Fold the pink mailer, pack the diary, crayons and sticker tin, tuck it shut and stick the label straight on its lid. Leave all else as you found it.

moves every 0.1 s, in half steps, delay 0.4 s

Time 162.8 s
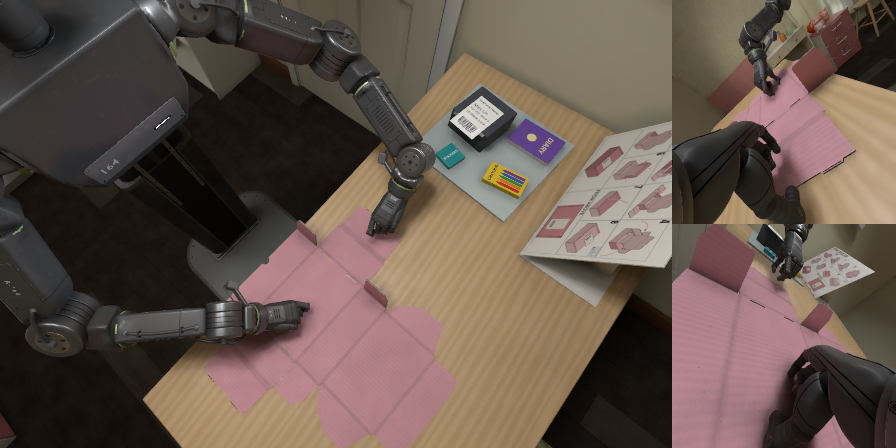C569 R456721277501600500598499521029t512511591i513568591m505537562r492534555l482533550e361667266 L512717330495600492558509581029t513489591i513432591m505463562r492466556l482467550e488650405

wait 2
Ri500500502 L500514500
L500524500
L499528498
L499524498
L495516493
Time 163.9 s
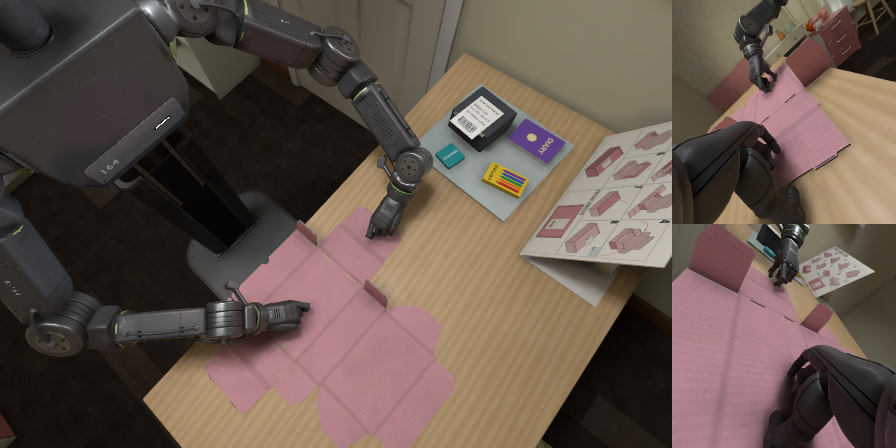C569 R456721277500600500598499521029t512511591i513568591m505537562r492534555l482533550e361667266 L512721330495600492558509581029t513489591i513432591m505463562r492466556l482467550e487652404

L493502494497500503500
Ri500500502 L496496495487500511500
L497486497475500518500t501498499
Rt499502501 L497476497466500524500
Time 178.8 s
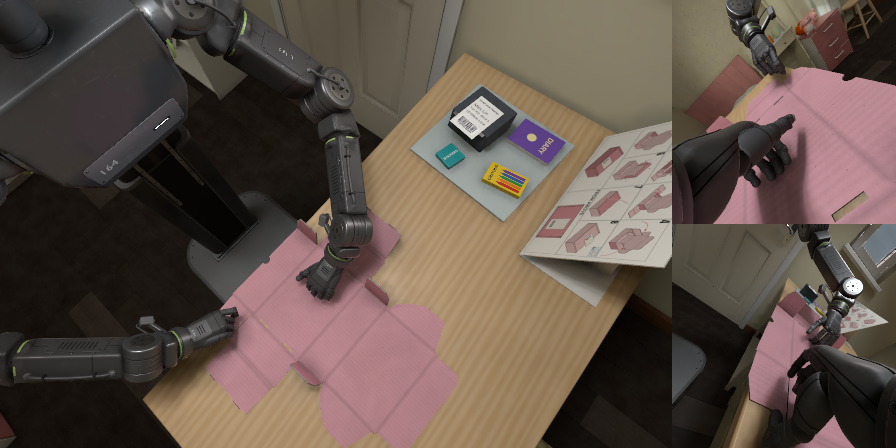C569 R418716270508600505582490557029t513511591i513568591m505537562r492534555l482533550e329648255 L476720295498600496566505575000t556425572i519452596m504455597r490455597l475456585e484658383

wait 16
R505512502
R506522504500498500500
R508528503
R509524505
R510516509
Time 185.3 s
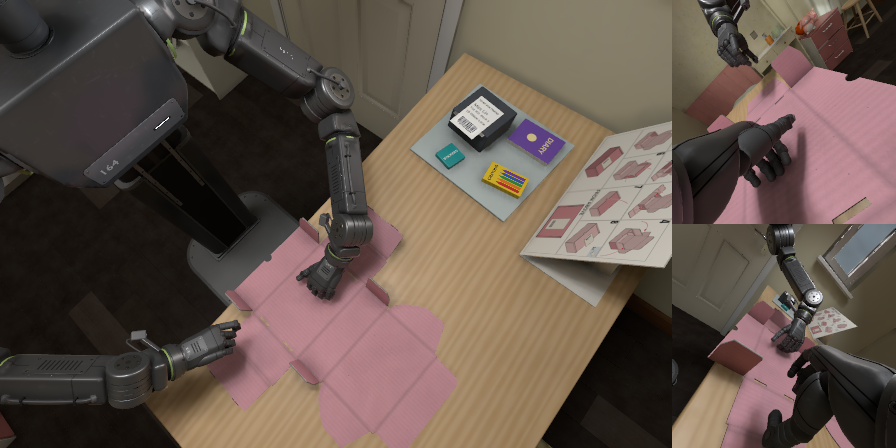C569 R426700259516598510583481553029t513511591i513568591m505537562r492534555l482533550e331642249 L476720295498600496566505575000t556425572i519453596m504457597r490456596l475456585e484658383

R503536464496494506500
hold
hold
hold
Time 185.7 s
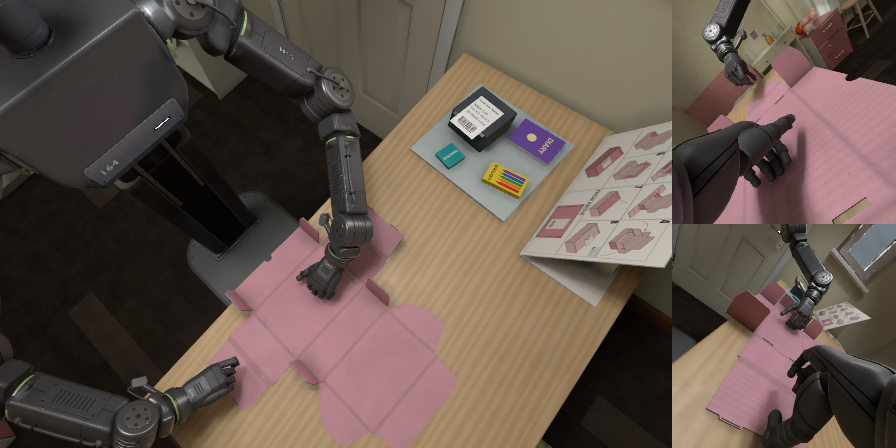C569 R424712241510599508578488561029t513511591i513568591m505537562r492534555l482533550e340647249 L476720295498600496566505575000t556425572i519453596m504457597r490456596l475456585e484658383

hold
hold
R503502501
R504504500
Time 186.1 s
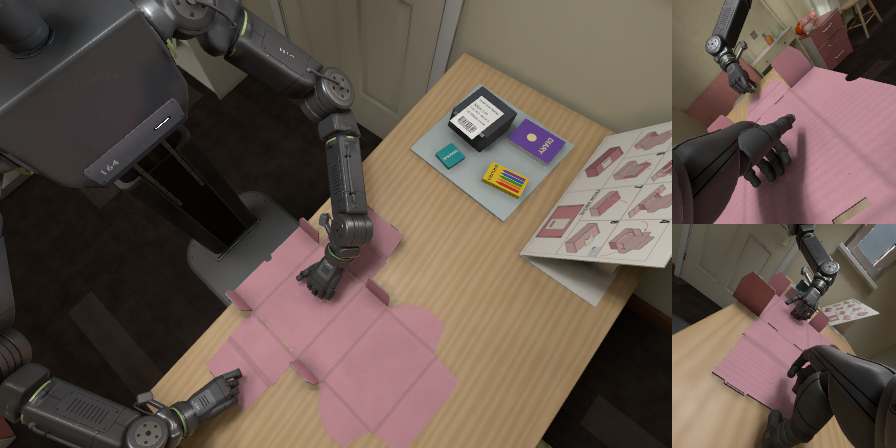C569 R424716237507600507577490563029t513511591i513568591m505537562r492534555l482533550e345649249 L476720295498600496566505575000t556425572i519453596m504457597r490456596l475456585e484658383

hold
hold
R503500501
hold
hold
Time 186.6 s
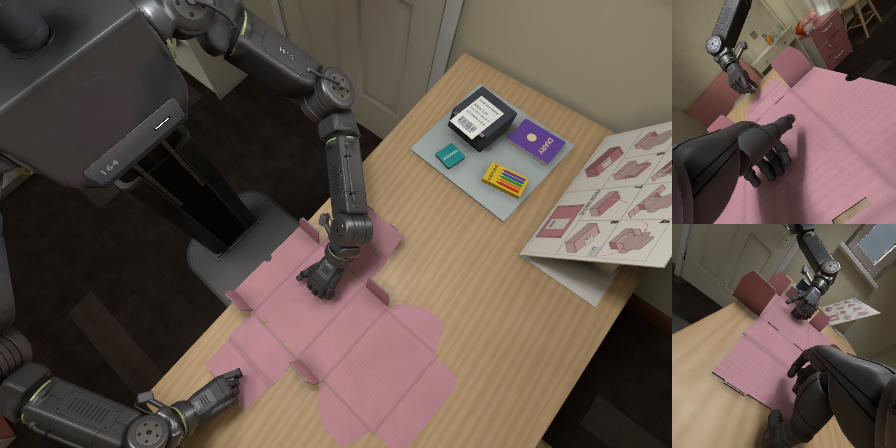C569 R424717237507600506577490563029t513511591i513568591m505537562r492534555l482533550e345649249 L476720295498600496566505575000t556425572i519453596m504457597r490456596l475456585e484658383

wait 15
R500512504
R498522507500502500500
R499528509
R501524508498504501500
R506516510
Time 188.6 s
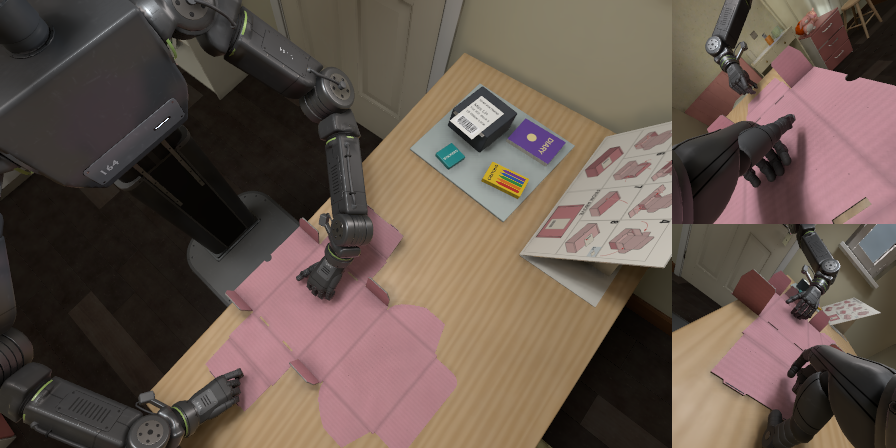C569 R425717237507600506577491563029t513511591i513568591m505537562r492534555l482533550e345649249 L476720295498600496566505575000t556425572i519453596m504457597r490456596l475456585e484658383

R510506513
R516504518
R516504518
R511504513
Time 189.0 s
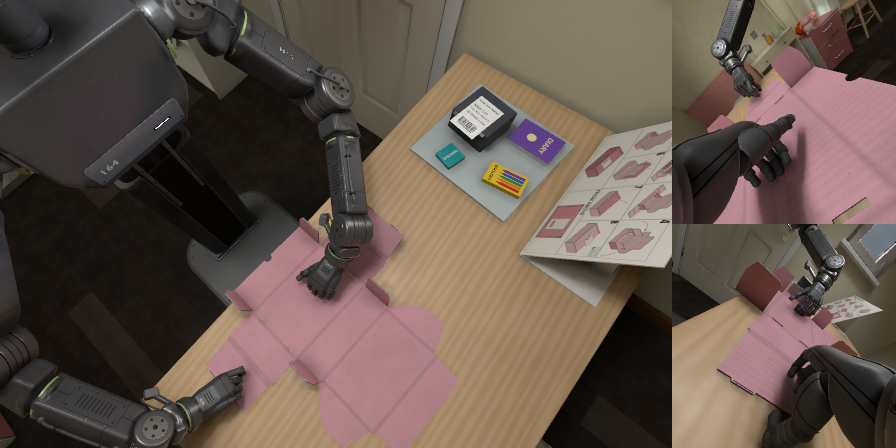C569 R424721238507600506578491562029t513511591i513568591m505537562r492534555l482533550e346651250 L476720295498600496566505575000t556425572i519453596m504457597r490456596l475456585e484658383

R508504510503500497500
R506496509512500487500t501502499
R505488507521500477500t501503499
R504478505528500467500t501504499
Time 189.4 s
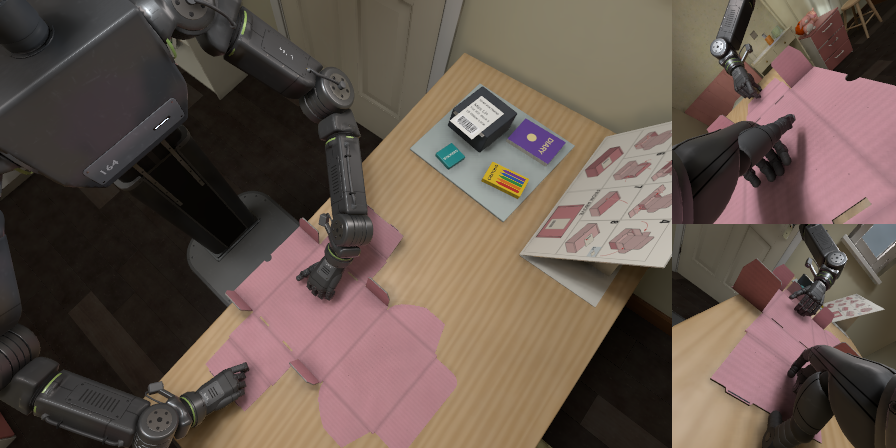C569 R426721240507600505578492562030t513509591i513568591m505537562r492534555l482533550e346651251 L476720295498600496566505575000t556425572i519453596m504457597r490456596l475456585e484658383

R504468505529500465500
R507458506528500463500t501505498
R509452512527500466500t501506498
R516446518524500469500t501507497
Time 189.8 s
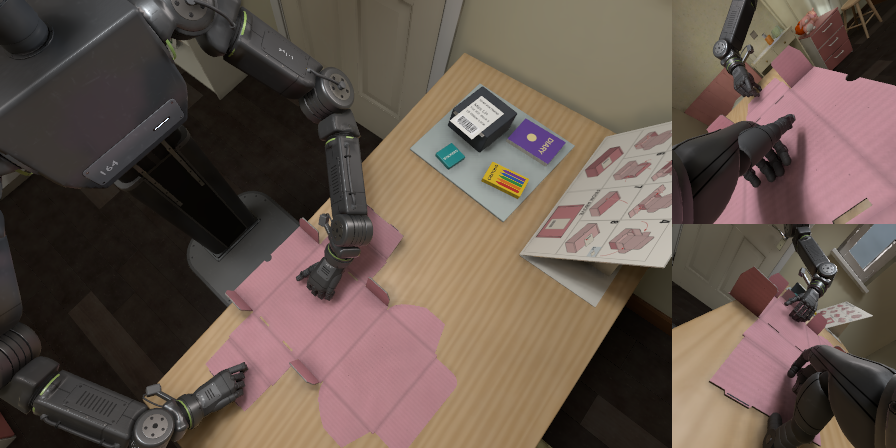C569 R426720240515598512577481561032t512508591i513568591m505537562r492534555l482533550e345652252 L476720295498600496566504575000t556425572i519453596m504458596r490456596l475456585e484658383

R525444526521500472500
R535448535t501502499
R542452541504500494500t500497501e495494498
R547466548496500506500e498488490
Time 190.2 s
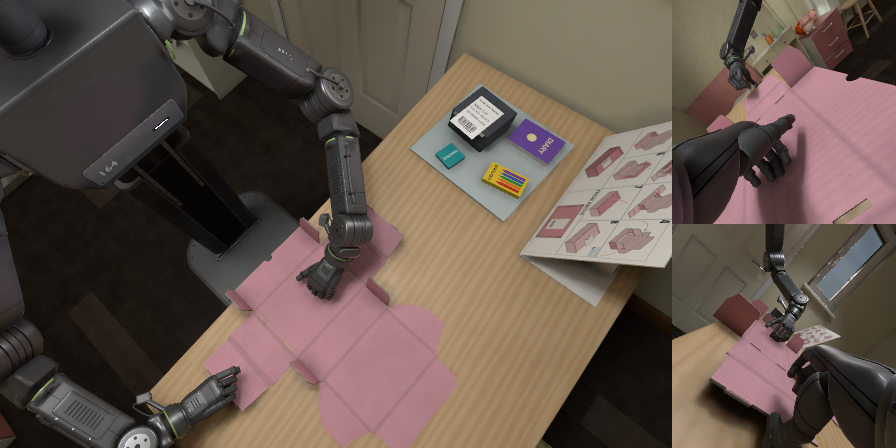C569 R427712241535590528570455555031t513509591i513568591m505537562r492534555l482533550e344655254 L476720295498600496566504575000t556425572i519453596m504458596r490456596l475456585e484658383

R547476548489500515500
R530476531489500515500
R511468511489502515500
R500464496490502513500
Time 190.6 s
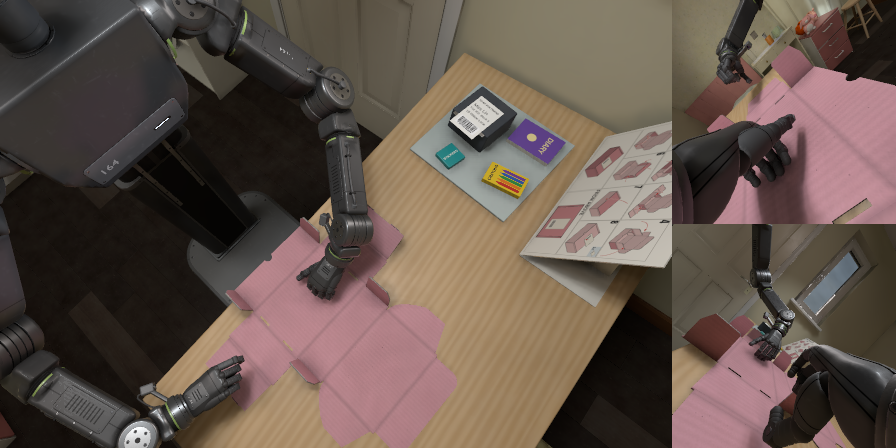C569 R433703248542584533566446552027t514513590i513568591m505537562r492534555l482533550e343655255 L476720295498600496566505575000t556425572i519453596m504457597r490456596l475456585e484658383

R505462490488502513500
R524460490488502518500
R546458492485502521500
R569458496482504526500
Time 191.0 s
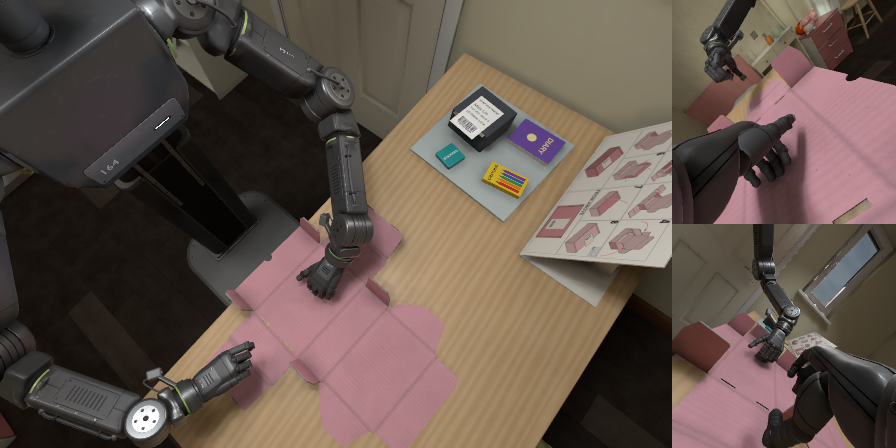C569 R438699252535589528570455555028t513511590i513568591m505537562r492534555l482533550e342652252 L476720295498600496566505575000t556425572i519453596m504457596r490456596l475456585e484658383

R580460496480504525500
R561472497484504519500
hold
hold
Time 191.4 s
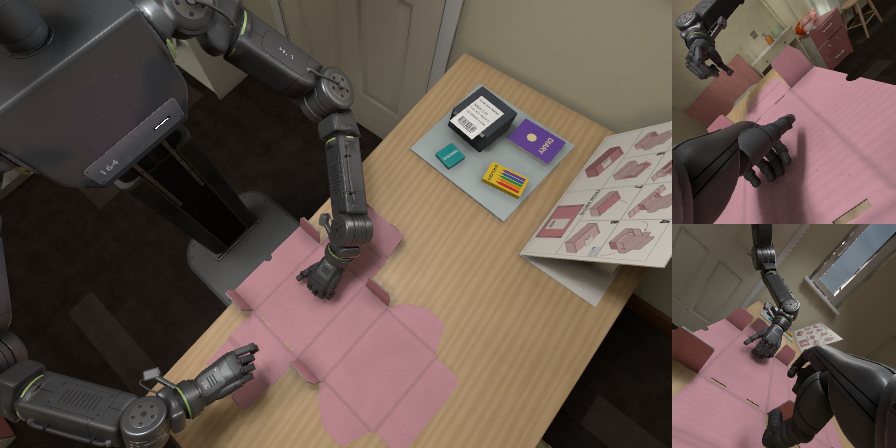C569 R442691250524595519576469557028t513511590i513568591m505537562r492534555l482533550e345647248 L476720295498600496566505575000t556425572i519453596m504458596r490456596l475456585e484658383

hold
hold
hold
R503500501
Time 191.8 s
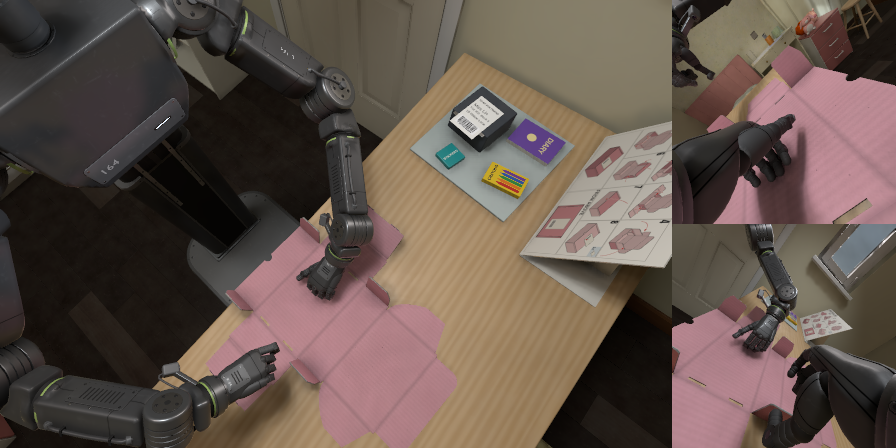C569 R451687250514598511580482558028t513511590i513568591m505537562r492534555l482533550e356644244 L476720295498600496566505575000t556425572i519453596m504457596r490456596l475456585e484658383

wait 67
R466526485499498503500
R431552471496496506500
R405572462494496507500
R401576462495496509500
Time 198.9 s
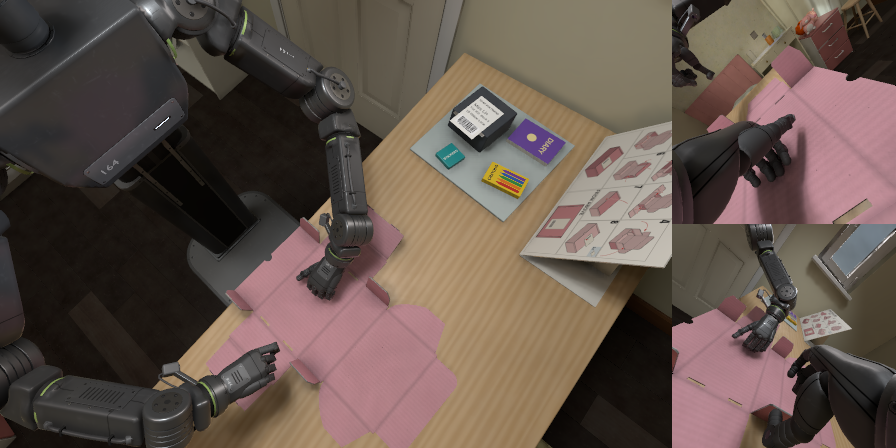C569 R451687250514598510580482558028t513511590i513568591m505537562r492534555l482533550e356644244 L476720295498600496566505575000t556425572i519453596m504458596r490456596l475456585e484658383

R407582461495496509500
R418588466
R441592476496498506500e485514512
R467592487
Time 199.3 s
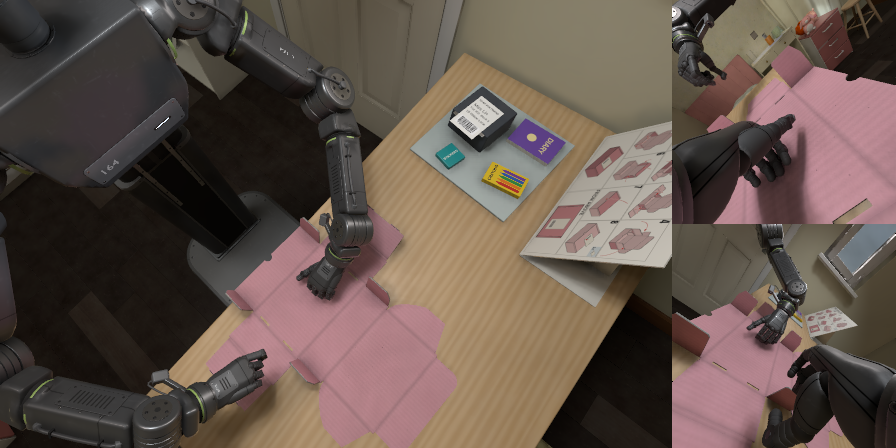C569 R444693247512599509579485559028t513511590i513568591m505537562r492534555l482533550e349644245 L476720295498600496566505575000t556425572i519453596m504458596r490456596l475456585e484658383

R488578496
R496560501
R505534507
R511514511
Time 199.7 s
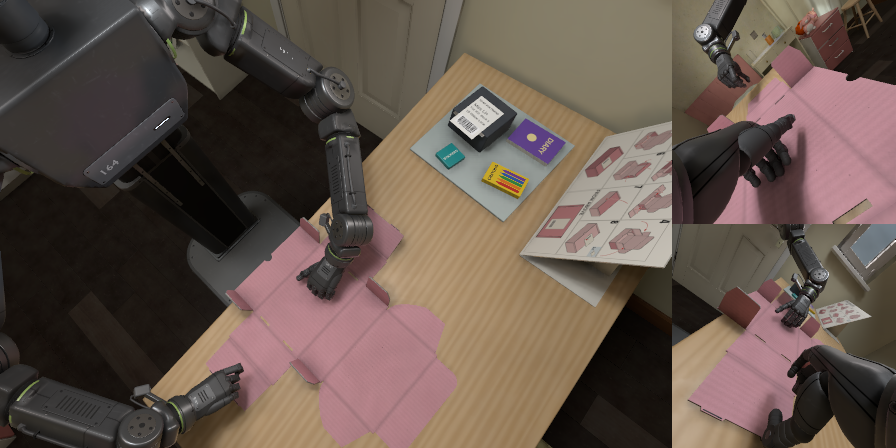C569 R426710239508599507578489561028t513511590i513568591m505537562r492534555l482533550e342646248 L476720295498600496566505575000t556425572i519453596m504458596r490456596l475456585e484658383

R517504515
R517504517
hold
Rt500501500
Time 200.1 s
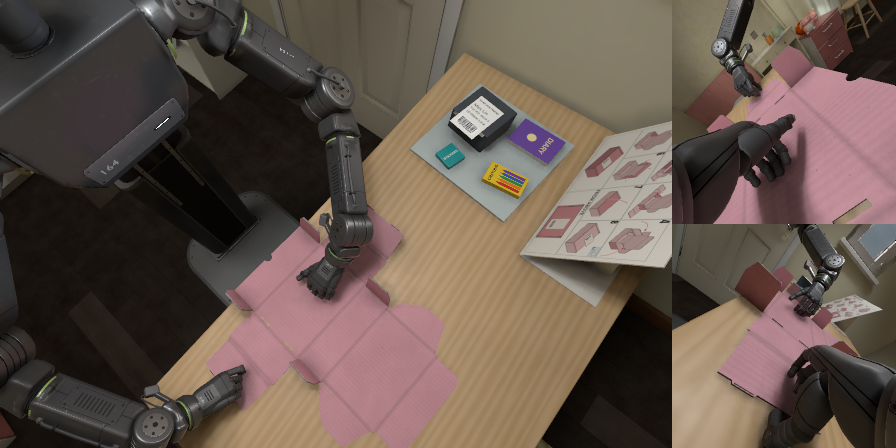C569 R425721239507600506578491561028t513511590i513568591m505537562r492534555l482533550e345650250 L476720295498600496566505575000t556425572i519453596m504458596r490456596l475456585e484658383

hold
R507506508
Rt500503499
Rt500504499
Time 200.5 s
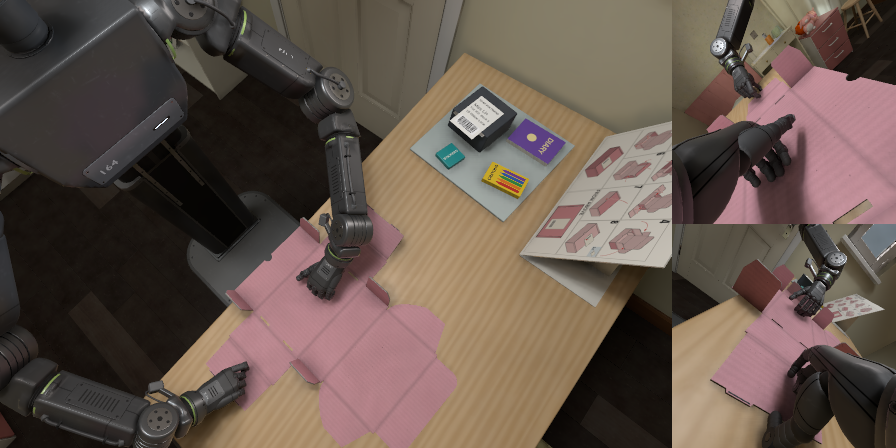C569 R426721240507600505579492561031t513509591i513568591m505537562r492534555l482533550e346650250 L476720295498600496566504575000t556425572i519453596m504458596r490456596l475456585e484658383

hold
Rt500505499
hold
Rt500505499
Rt500505499
hold
Rt500506499
Rt500506498
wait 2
